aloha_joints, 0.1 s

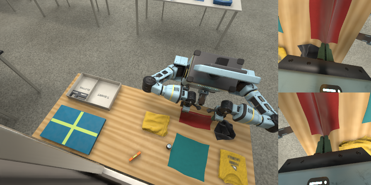R joints 138 37 -94 132 101 -85 4, 363 -119 91, 1 1 -100, 100 0 1, 2. L joints 126 35 -82 131 98 -96 6, 362 114 91, 0 1 -100, -100 1 0, 2. Torso joints 314. Base. Camera 937 -291 1136, -51 -19 -84, -32 95 -2
[2.193, 0.614, -1.429, 2.291, 1.712, -1.679, 0.105, 0.02, 2.403, 0.650, -1.643, 2.305, 1.769, -1.485, 0.075, 0.02, 0.314, 0.000, 0.000, 0.000]

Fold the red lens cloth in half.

[2.229, 0.608, -1.390, 2.298, 1.776, -1.704, 0.127, 0.01, 2.437, 0.650, -1.601, 2.314, 1.833, -1.512, 0.088, 0.01, 0.314, 0.000, 0.000, 0.000]
